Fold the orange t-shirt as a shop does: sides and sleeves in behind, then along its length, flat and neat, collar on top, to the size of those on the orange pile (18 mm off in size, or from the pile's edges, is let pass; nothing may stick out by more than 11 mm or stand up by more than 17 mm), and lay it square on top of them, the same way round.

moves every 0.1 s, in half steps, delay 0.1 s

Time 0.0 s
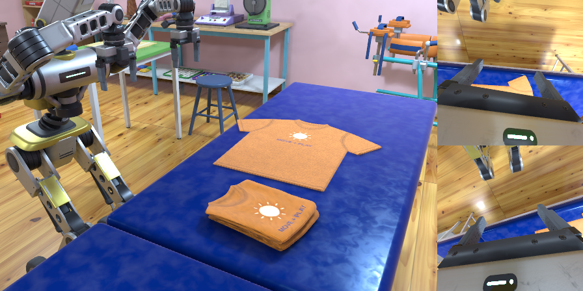C525 R421593562500600500560500580110e385551500 L470593630500600500560500580110e429549689

hold
B501500502
B502500509
B504500518
B506500527
B508500535
B510500543
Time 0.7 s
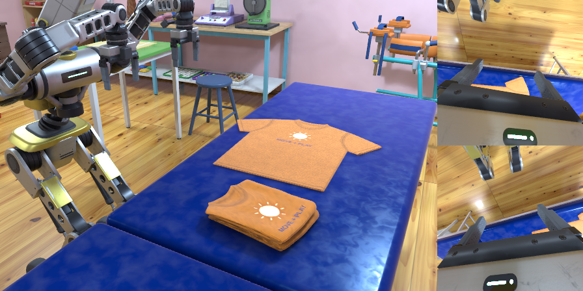C525 R424593565500600500555500583110e394551501 L469593636500600500555500583110e424549693

R501500502 L500500503 B512501551
B514501558
B515501564
B516501569
B517501574
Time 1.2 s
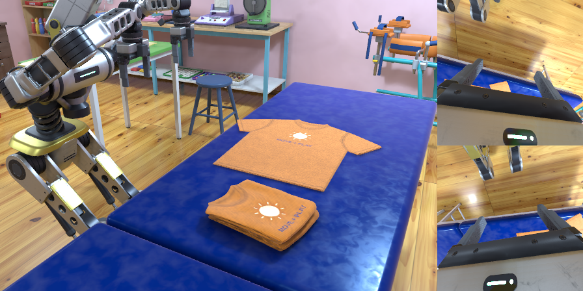C525 R435593575500600500537500593110e420551508 L464593654500600500537500593110e407550701

B518501577
B519501580
L498500501 B519502582
B519502584
B519502584
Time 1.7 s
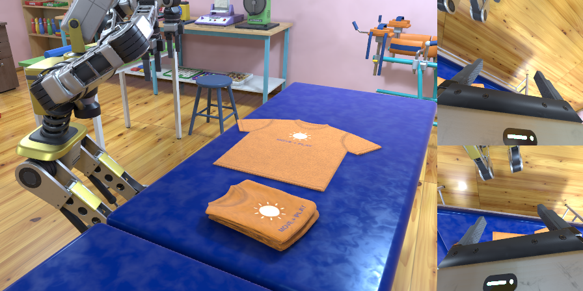C525 R446593594500600500508500600110e452551525 L450593678500600500508500600110e381550706

B519501582
B519501580
B518501577
B517501574
B516501569
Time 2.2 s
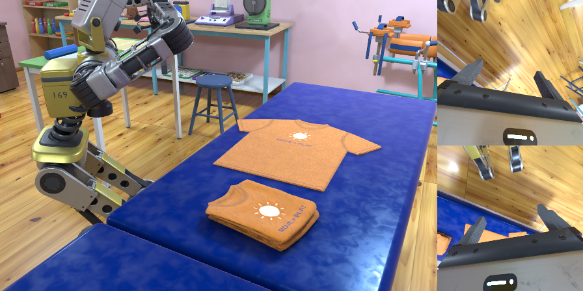C525 R451593615500600500478500598110e476551550 L430593696500600500478500598110e357550702

B515501563
L502500499 B513501556
B511501549
B510500542
B508500534
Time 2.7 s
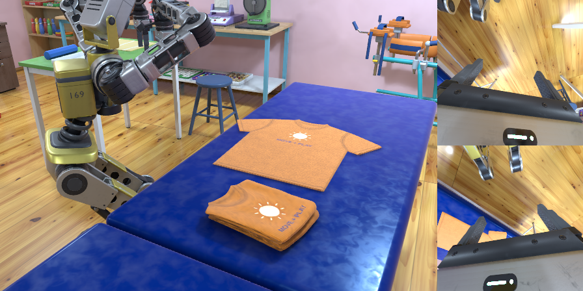C525 R450593630500600500458500591110e489551571 L413593705500600500458500591110e341550696

B506500525
L500500500 B504500516
R500500497 L503500500 B502500508
B501500499
B503500488
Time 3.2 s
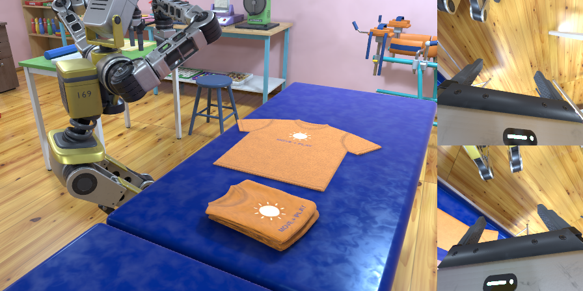C525 R450593635500600500452500588110e491551577 L407593707500600500452500588110e337549695

B506500478
B508500469
L502500499 B510500460
B513499451
B515499444
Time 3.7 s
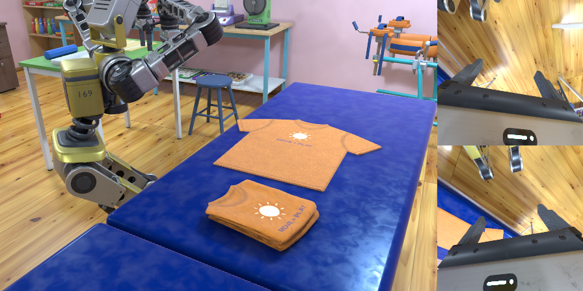C525 R457593630500600500461500592110e493551567 L423593707500600500461500592110e355549703

L503500500 B517499437
B518499431
R502500499 B520499426
B521499422
B521498419
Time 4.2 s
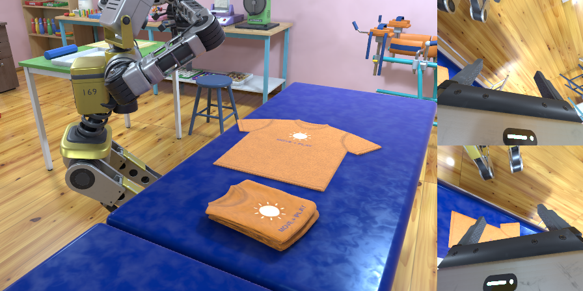C525 R474593617500600500486500599110e493551546 L460593700500600500486500599110e395549713

B521498418
B522498418
B522499418
B521498420
B520498424
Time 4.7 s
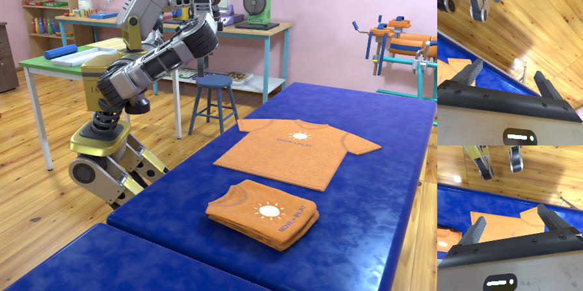C525 R489593596500600500516500599110e485551523 L501593679500600500516500599110e442549712

B519499428
B517499433
B516499440
B514499447
B512500455
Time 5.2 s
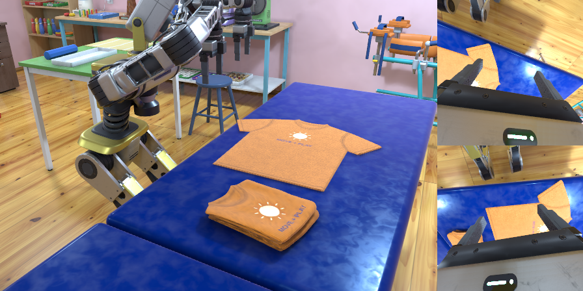C525 R496593576500600500540500592110e475551507 L528593653500600500540500592110e478549700

L498500501 B509500464
L498500501 B507500474
B504500483
R501500502 L500500503 B502500492
hold
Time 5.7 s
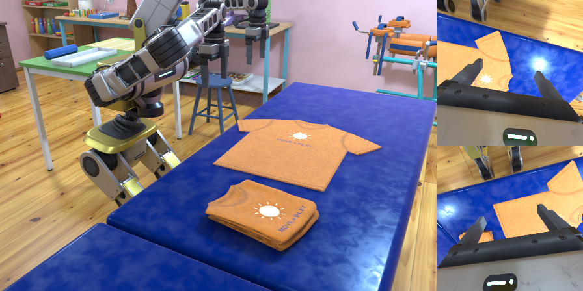C525 R498593567500600500550500587110e470551502 L537593641500600500550500587110e490549694

hold
hold
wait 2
L501502502
L503504505497502500500
L505508511496504501500
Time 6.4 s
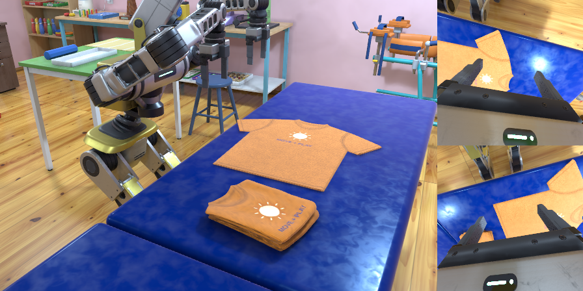C525 R498593567500600500550500587110e470551502 L538594642500600499550501587110e490550695

L508512514493506500500
L510516515491508501500
L513520515488512501500
L514526517488514501500
L516532516487518499500e500540517
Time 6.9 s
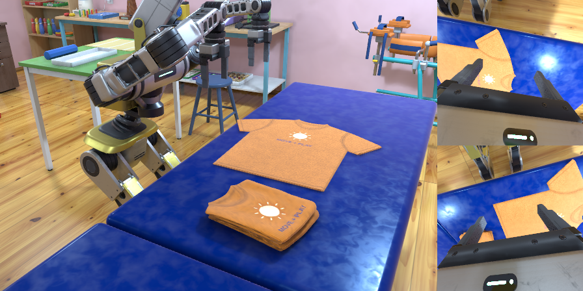C525 R498593567500600500550500587110e470551502 L541598646499599490558509581110e490559699

L516536513487520499500e507550517
L517540507487524499500e513556515
L520544501487528499500e520556511
L521546492487532499500e525556507
L521548485489534498500e528552502
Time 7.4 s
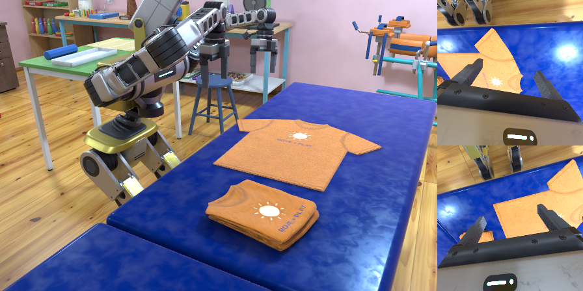C525 R498593567500600500550500587110e470551502 L546609647495597478575518563110e494573703

L522548479489538495500e532550497
L522548472491542494500e539548492
L523544467495544493500e545542488
L523540464497546492500e549532483
L525536463499546491500e547522479
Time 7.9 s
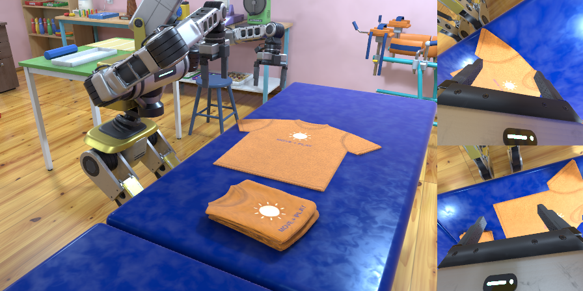C525 R498593567500600500550500587110e470551502 L552622639490596475594517528110e504584700

L525530463502546489500e546514475
L523524464505546489500e545510473
L521520468506546488500e544506472
Re500498500 L522516472509542489500e538494473
Re500502500 L521512478511538487500e533484474
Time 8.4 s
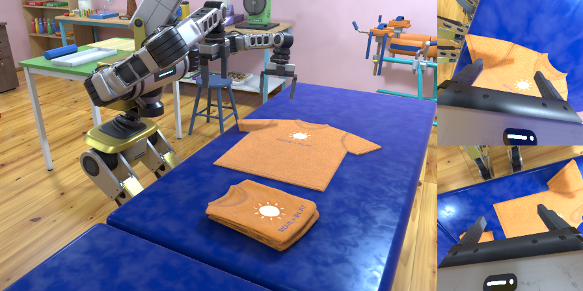C525 R498593567500600500550500587110e470550502 L557628630490598483599508489110e516587693

L526504481512540486500e529478475
L525502487515538487500e527478476
L521500492512530489500e521482481
L517500496511524492500e516484484
L515498497510518493500e512482486
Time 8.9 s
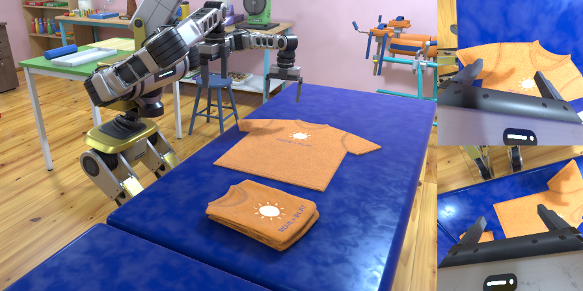C525 R498593567500600500550500587110e470551502 L563629627497600495592501460110e522581687

L510498497508514494500e509484489
L507498500505510497500
L506498501503506498500
hold
hold
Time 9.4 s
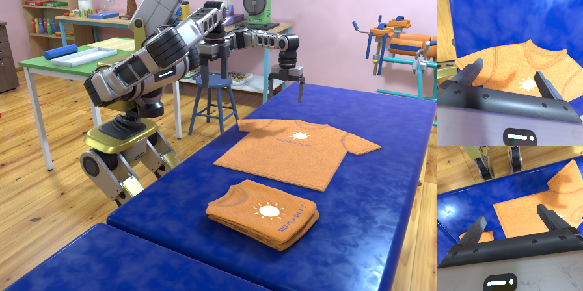C525 R498593567500600500550500587110e470551502 L565628627500600500588500452110e524579685

hold
R502504496500504500460 L500502500500500500460
R503510493500508500460 L500504500500500500460
R505516489500514500460 L500504500500500500460
R505518487500518500481 L500504500500500500479
R507522483500522500500 L500506500
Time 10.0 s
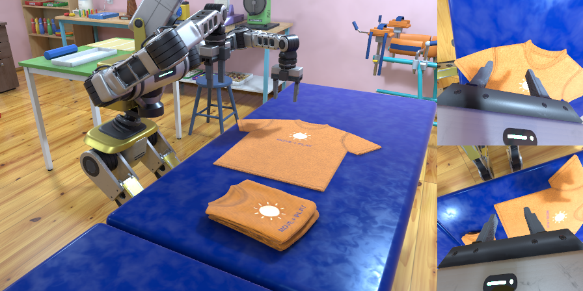C525 R499595565500600500556500583051e470552500 L565629627500600500588500452051e524579685

R509528479500526500500 L500508500
R513532476500530500500 L500510500
R513536474500532500500 L499510498
R513536474500534500500 L500510500
R513536474500534500500 L500510500
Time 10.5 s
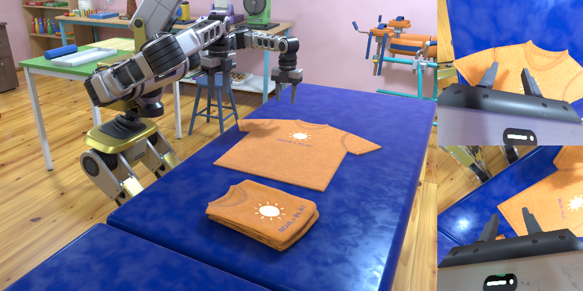C525 R501604559500600500576500565051e468555495 L565631626500600500588500452050e524580685

R513536474500534500500 L500510500
R512536472500532500500 L500510500
R512536472500532500500e491506484 L500508500
R513536474500534500500 L500508500
R513534474499534498500 L500510500
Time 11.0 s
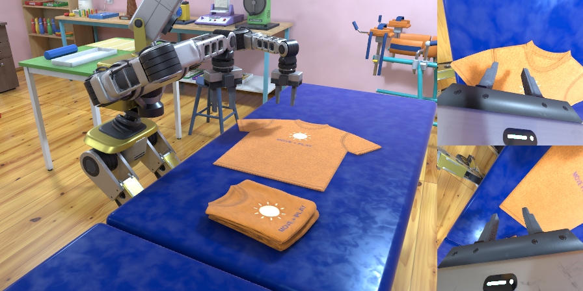C525 R505613552500600500592500539051e466558491 L565633627500600500588500452050e524580685

R512536472500534500500 L500510500
R513536474500534500500 L500510500
R513536474500534500500 L500510500
R513534474499534498500 L500510500
R510536473500534500500 L500508500
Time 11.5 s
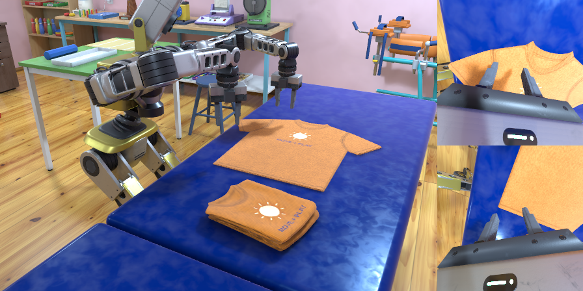C525 R508623545500600500600500508051e465562487 L565636627500600500588500452050e524581685

R511536475500532500500 L500508500
R513536474500532500500 L500510500500498500500
R513536474499534498500 L500510500
R512536472499534498500 L500510500
R511532475500530500500 L500508500
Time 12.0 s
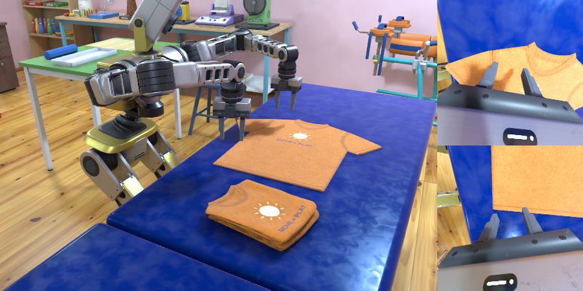C525 R511633538500600500597500477051e464566484 L565639627500600500588500453050e524581685

R511530477500528500500 L500508500
R509524481500524500500 L500508500
R507520485500520500500e498504497 L500506500
R506516488500514500500e499502498 L500504500
R504512492500510500500e499502498
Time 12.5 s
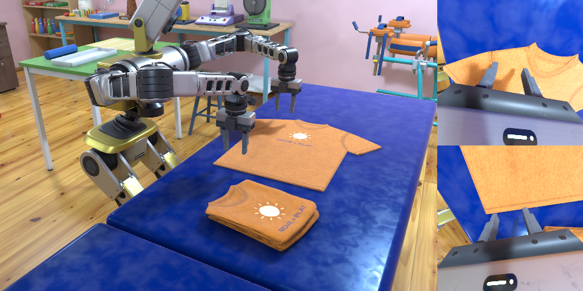C525 R514639532500600500590500456051e464568483 L565640627500600500588500453050e524582685

R502506496 L500502500
hold
hold
hold
R500504500 L500504500
R500508500 L500508500
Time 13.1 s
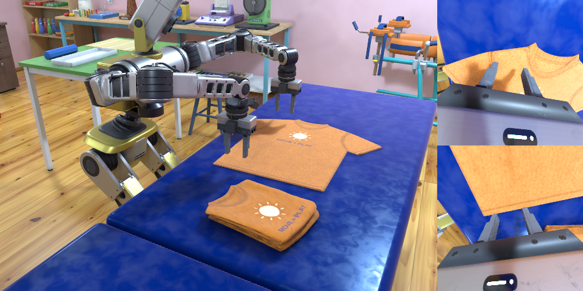C525 R514641532500600500588500453051e464569483 L565641627500600500588500453050e524582685

R500516500 L500514500
R500520500 L500518500
R502524499 L501524502
R502526499 L501526502499502498500
R500528500 L503526500
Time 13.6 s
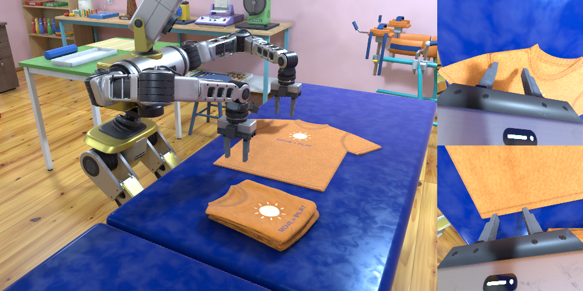C525 R514646531500600500588500453051e465572483 L565646627500600500588500453050e524583685

R500526500500500497500 L502526499
R502524499 L500524500
R502522499 L501520502
R500516500 L501516502
R500510500 L500512500
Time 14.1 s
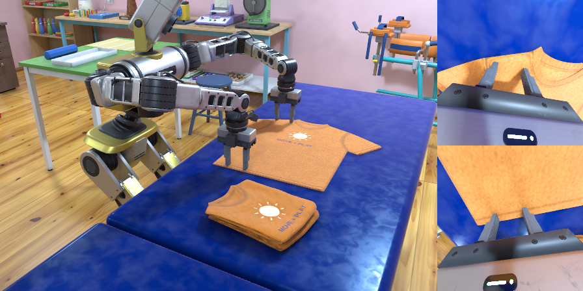C525 R514652531501600500588499453051e465575483 L566652627501600500588499452050e524584685

R500508500 L500508500
hold
hold
R500508500500500500497 L500506500498500501497
R500506500500500500496 L500506500498500501496
L500506500500500500497
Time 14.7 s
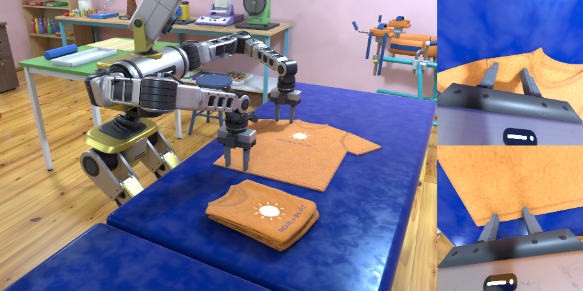C525 R514652531501600500588499453047e466575483 L566652627500600499588499452046e524584685

R500506500500500500497
L500506500500500500497
R500506500500500500497
L500506500500500500497
R500506500500500500497
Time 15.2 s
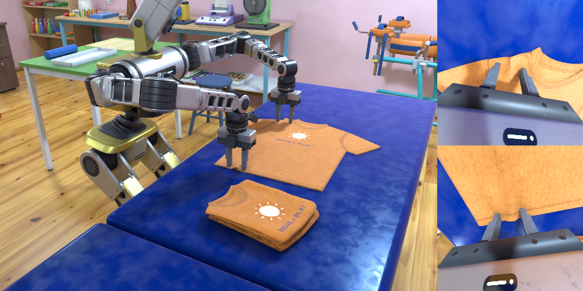C525 R514652531501600500588499453041e466575483 L566652627501600499588499452039e524584685

L500506500500500500497
R500506500500500500497
L500506500501500502497
R500506500500500500497
L500506503500500500497
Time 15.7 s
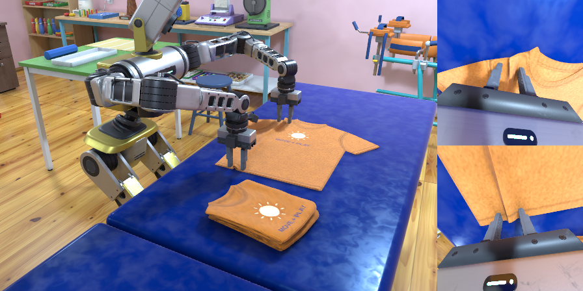C525 R514652531501600500588499453033e466575483 L566652627500600500588500452033e525584684

R500506500500500500497
L498506501500500500497
R500506500500500500497
L500506500501500502497
R500506500500500500497
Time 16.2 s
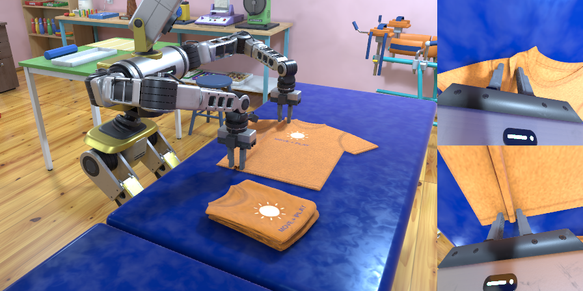C525 R514652531501600500588499453027e466575483 L566652627501600499588499452025e524584685

L500506500500500500497
R500506500500500500497
L500506503500498500497
R499506498501500502497
L498506501501500502497
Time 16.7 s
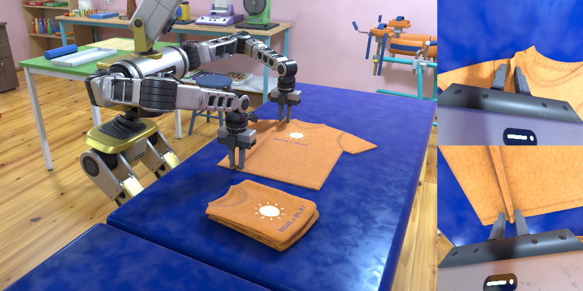C525 R514652531501600500588499453019e466575483 L566652627501600499588499453019e524584685

R500506500500500500497
L500506500500500500497
R500506500500500500497
L498506501498500501497
R499506498500500500497
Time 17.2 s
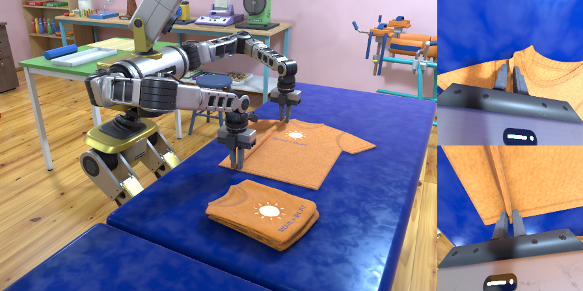C525 R514652531501600500588499453013e466575483 L566652627501600499588499452011e524584685

L500506503501500502497
R499506498500500503497
L500506500501500502497
R500506500500500500497
hold
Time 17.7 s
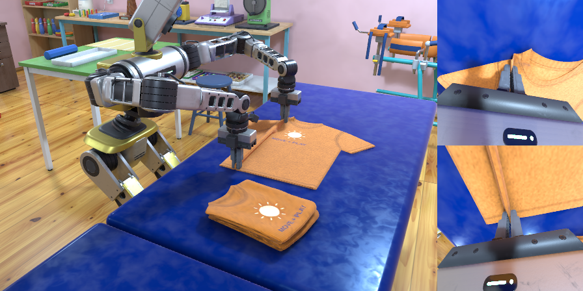C525 R514652531500600500588500453004e466575483 L566652627500600499588499452004e524584685

hold
R499500498 L500500503
R499494498 L500494503500500500506
R500486500500500500506 L501486502
R500476500 L500476500
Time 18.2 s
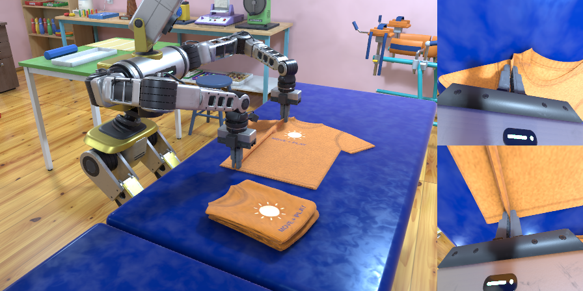C525 R514651531501600500588499453005e465574483 L566651627500600499588500452004e524584685

R499470498 L500470500e499488498
R499466498 L500466500
R500462500499500498500 L500460500499500498500
R500456497497500495500 L501456502498500494500
R500452497494500492500e484462499 L502452499496500491500
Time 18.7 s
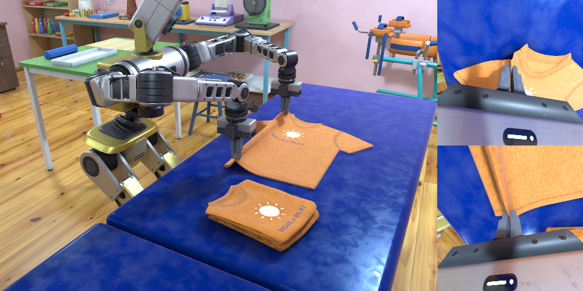C525 R514641531503600499588497453005e463569482 L566641627502600498588497452004e523582686

R499448496495500489500 L502448499495500489500
R499446496494500487500 L500446497494500487500
R499446496494500487500 L499446498494500487500
R498446497492500489500 L499446498494500487500
R498446497492500489500 L498446497494500487500
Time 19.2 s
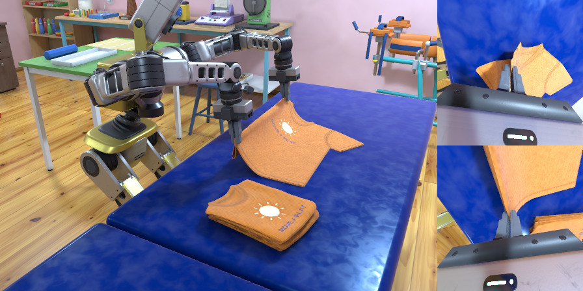C525 R514627530514599493587485453005e458560482 L566626626513599493587485453004e519582690

R498446497494502487500 L498446497494500487500
R498446497494500487500 L498446497494500487500
R496446498494500487500 L498446497494500487500
R495446496492500489500 L495446496494500487500
R497444495494500487500 L495446496492500489500
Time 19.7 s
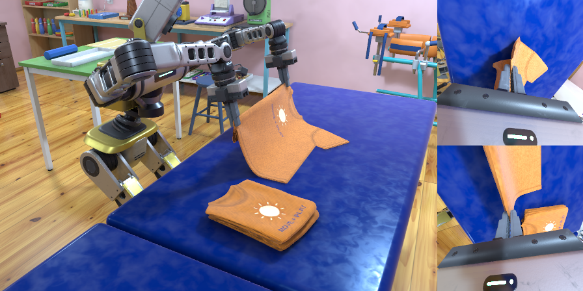C525 R513612529525596487584472454005e453553482 L565612625525596486584472454004e516582692

R495446496494500487500e476468505 L498446497492500489500
R496446498494500487500 L496446498494500487500
R496446498494500487500 L496446498494500487500
R495446496494500487500 L496446498494500487500
R495446496492500489500 L496446498494498487500
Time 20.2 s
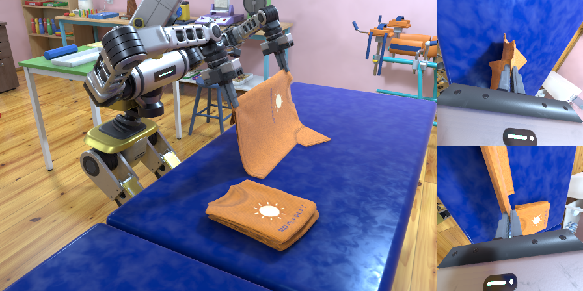C525 R512597528536591481581460457005e446546483 L564597625535591480580460456004e515581693

R494446499492500489500 L493446497494500487500
R494444499492502486500 L494446499494500487500
R492444499492502486500 L493444500494500487500
R492446499494500487500 L493444500494500487500
R492446499494500487500e474478509 L493446500494500487500
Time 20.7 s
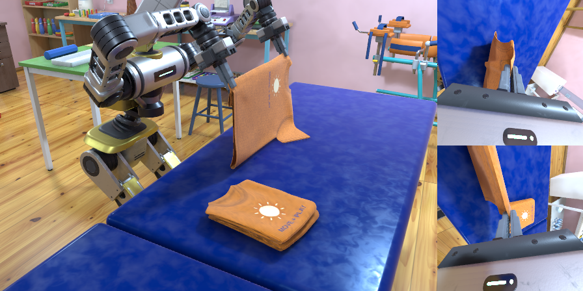C525 R510583528546585475575448459005e441540485 L562582625546585475575448459004e515579692

R493446500494500487500e473478510 L491446501494500487500
R491444501494500487500 L491446501492500486500
R488446501494500487500 L490446500492500486500e496486501
R490450500494500487500 L490448500494500487500e497484500
R490452500492500489500 L491452501495500489500e499486498
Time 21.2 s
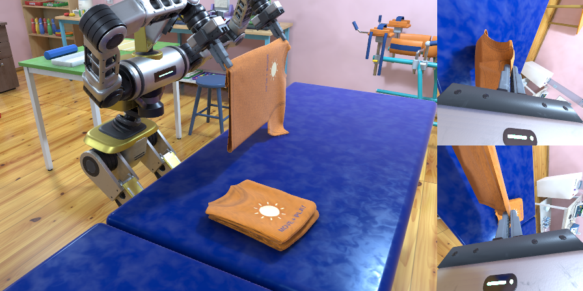C525 R508568528556578471568437463005e435535487 L559568625555577469568437463004e515575692

R491458501493500490500 L492460503496500491500
R491464501496500491500 L492464503496500491500
R493468500497500492500 L493468500496500491500
R494474499495500493500 L494474499495500493500
R496480501 L496480501497498495500
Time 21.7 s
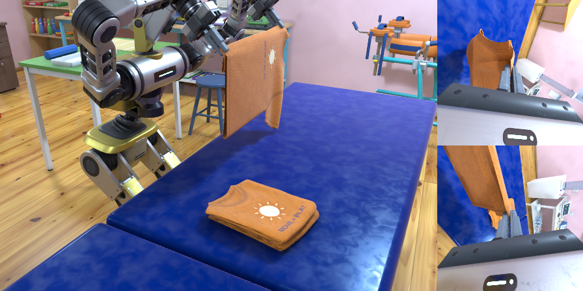C525 R506559529562572467563430466005e431533488 L557559625561572466563430466004e515573691

R497486502498500497500 L497484502
R498492501
hold
hold
hold
hold
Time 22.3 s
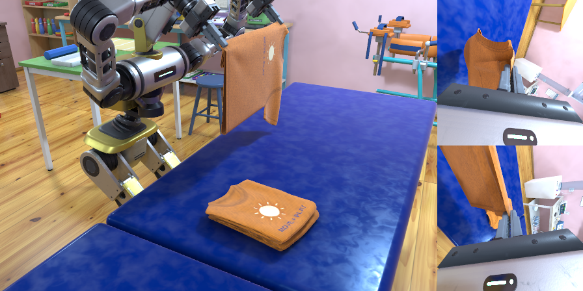C525 R505557529563571467562429467005e431532489 L557557625562571466562429467004e515572691

hold
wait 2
R494500502 L495500503
R487500506 L487500506
R480498509 L478498511499500498500
R475500513 L475498513
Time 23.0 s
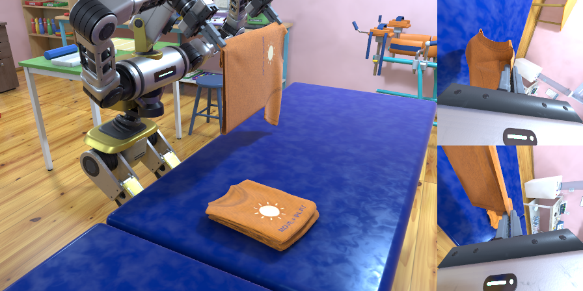C525 R503557530563571467562429467005e430532489 L554557626562570466562429467004e515573692

R469500515499502498500 L470500516
R467502516 L468502518
R470502516 L470502516
R473502514 L474502516499500498500
R476502512e483494504 L479502512
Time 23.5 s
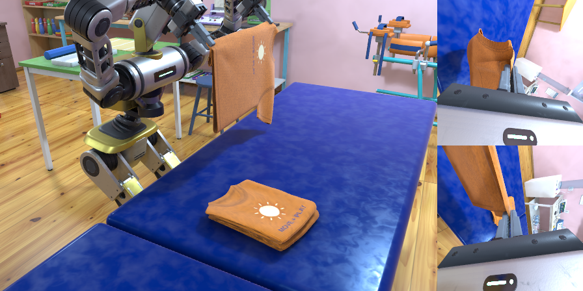C525 R495557534563570466561428467005e427530490 L547557631563570466562428468004e512576694

R481502508499500498500e485494503 L483502510
R487504506e491496501 L487502506
R492504503 L491504504
R498504501 L497506502
R502506499 L502506499
